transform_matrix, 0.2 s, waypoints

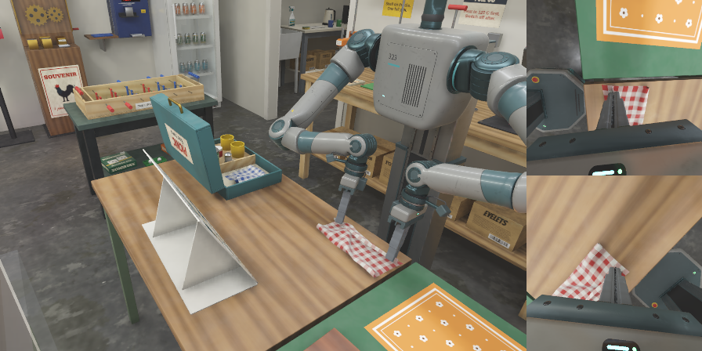R 392 60 824, 21 2 -98, -82 -54 -18, 2. L 386 272 825, 21 0 -98, 96 20 20, 2. Base. Camera 1138 751 1526, -47 -74 -48, -85 53 2
right matrix: 0.529 -0.822 0.208 0.392 -0.843 -0.538 0.017 0.060 0.098 -0.184 -0.978 0.824; gripper: 0.002
left matrix: -0.192 0.960 0.206 0.386 0.981 0.196 0.003 0.272 -0.037 0.202 -0.979 0.825; gripper: 0.002
base: 0.000 0.000 0.000

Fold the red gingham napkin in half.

right matrix: 0.531 -0.824 0.199 0.390 -0.841 -0.541 0.007 0.060 0.102 -0.171 -0.980 0.823; gripper: 0.042
left matrix: -0.196 0.960 0.198 0.384 0.980 0.198 0.007 0.273 -0.033 0.195 -0.980 0.824; gripper: 0.042
